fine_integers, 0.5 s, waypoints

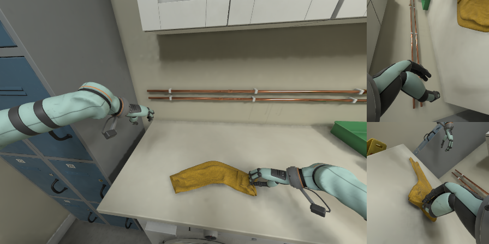R 487 -155 18, 10 33 -94, 27 90 34, 0, tips 13 39 101, 18 49 104, 3 47 103. L 524 297 225, 47 34 -81, -67 74 -8, 39, tips 12 -13 105, 18 -65 105, 3 -65 106. Base. Head 15 24. Camera 167 24 481, 81 23 -54, 25 -97 -4
48693,-15490,1772,4376,30166,5267,0,1308,3931,10060,1797,4906,10418,292,4663,10332,52357,29655,22504,-9413,23509,2012,3900,1242,-1342,10455,1765,-6501,10522,324,-6503,10553,0,0,0,2603,4192

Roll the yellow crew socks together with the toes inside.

48733,-15280,1878,4394,30185,5394,0,1703,6128,8839,1610,2862,9495,394,3781,9897,52352,29650,22509,-9414,23510,2008,3913,1250,-1316,10456,1758,-6441,10522,326,-6512,10550,-9,-4,2,2603,4206
